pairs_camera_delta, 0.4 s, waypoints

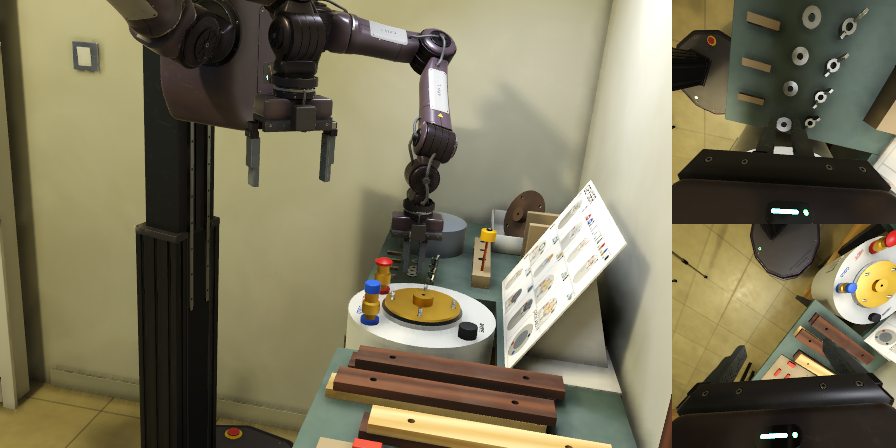R -71 -75 1076, -7 95 31, 88 -9 47, 110. L 171 95 1559, -6 95 31, 100 7 -1, 20. Base. Camera 1430, 6 -95 -31

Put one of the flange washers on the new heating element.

R: position x=-1 y=-1 z=+0 rotation rx=+0.0 ry=+0.0 rz=-0.1 | L: position x=+21 y=-29 z=-71 rotation rx=+0.1 ry=+0.0 rz=+0.1 grip=-20 | base forward=+0 left=+0 turn_left=+0.0
